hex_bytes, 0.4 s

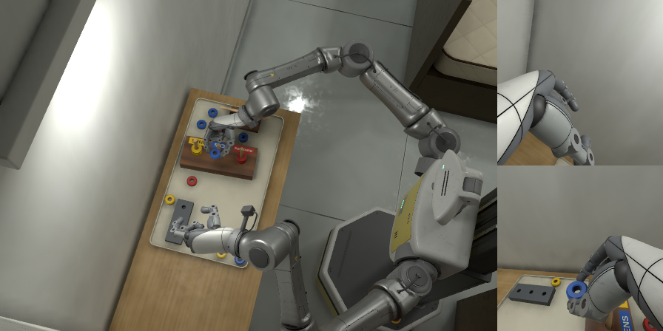R -70 1542 663, -22 75 -63, -94 0 33, 17, tips 15 28 134, 16 74 135, 7 48 68, -11 47 60. L -109 1209 356, -36 57 73, 89 -1 45, 27, tips 15 -21 123, 16 -81 124, 7 -47 80, -11 -43 71. Camera 2517, 2 93 37, 100 -2 0

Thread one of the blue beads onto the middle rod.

4A189162E8A77FB746FB2800800800800800800800800800800800800805804806800800800BD3800800800800800800800800800800800800
